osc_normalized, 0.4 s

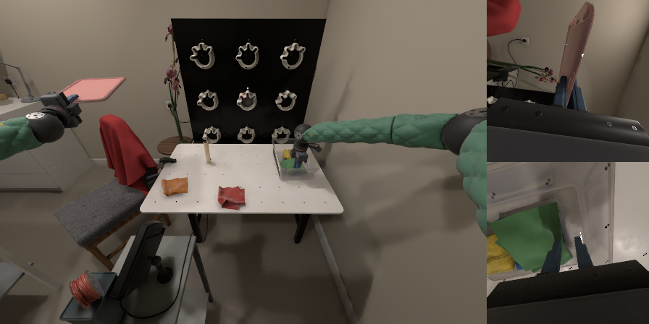R 897 -254 52, -4 -1 -100, -100 -5 4, 26. L 805 668 437, 96 26 11, -11 -2 99, 6. Base. Head 2 36. Camera 150 7 644, 80 3 -60, 4 -100 0

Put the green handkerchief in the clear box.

[-0.019, 0.088, 0.418, -0.127, 0.014, 0.001, 0.54, -0.001, 0.002, 0.000, 0.000, 0.000, 0.000, 0.91, 0.000, 0.000, 0.000, 0.000, 0.000]
